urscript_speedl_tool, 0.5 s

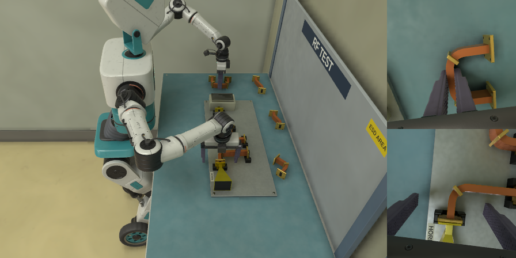R 123 978 901, 3 98 21, 100 -3 -2, 124. L 161 999 1478, 0 100 0, 7 0 100, 12. Base. Camera 1019, 1 67 74, 100 -1 0

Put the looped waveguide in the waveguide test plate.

speedl(in_tool([0.022, 0.038, -0.077, 0.08, -0.15, -0.35]), a=5) # right
rq_move(9) # right
speedl(in_tool([0.000, 0.000, 0.000, 0.00, 0.00, 0.00]), a=5) # left
rq_move(255) # left
set_base([0.000, 0.000, 0.000])
